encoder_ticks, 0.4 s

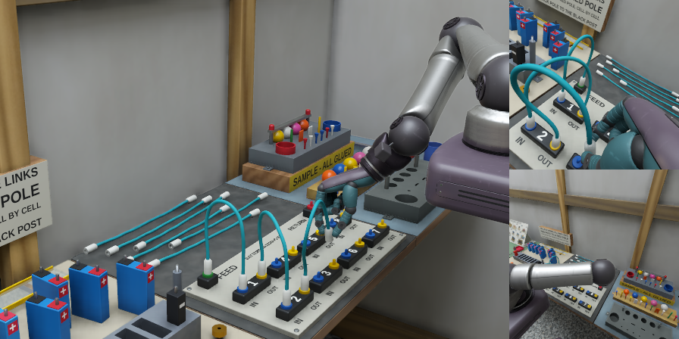R joints 58 86 52 146 11 -52 -67, 330 126 149, -3 32 -95, 98 20 4, 3, tips 15 34 124, 15 61 125, 7 45 63, -10 43 57, -22 42 51. Torso joints 887. Base. Camera -197 1218 714, 51 -79 -35, -83 -55 3
2711,3024,2638,3710,2174,1455,1287,3,15,34,124,15,61,125,7,45,63,-10,43,57,-22,42,51,887,0,0,2048

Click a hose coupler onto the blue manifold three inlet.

2841,3216,2523,3598,1989,1543,1359,0,16,45,121,17,51,122,7,44,63,-10,43,57,-21,42,52,887,0,0,2048
